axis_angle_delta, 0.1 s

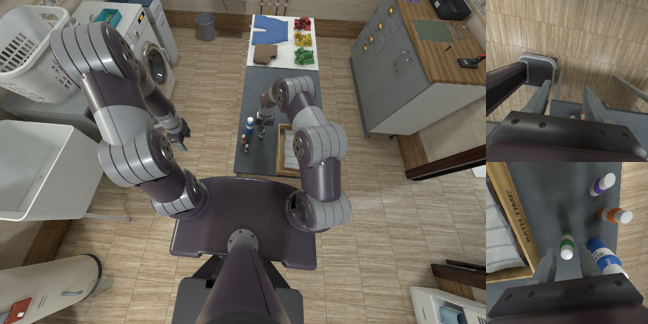R 507 -57 926, -1 -1 -100, 0 100 -1, 43. L 326 303 1051, 0 0 -100, 100 -1 0, 60. Base. Camera -1 7 1712, 36 3 -93, 9 -100 0

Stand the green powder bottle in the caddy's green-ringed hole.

right position: 0.0 0.0 -0.8; rotation: 0.40 -0.91 0.08 0.1
left position: 0.0 0.0 0.0
base: 0.0 0.0 0.0
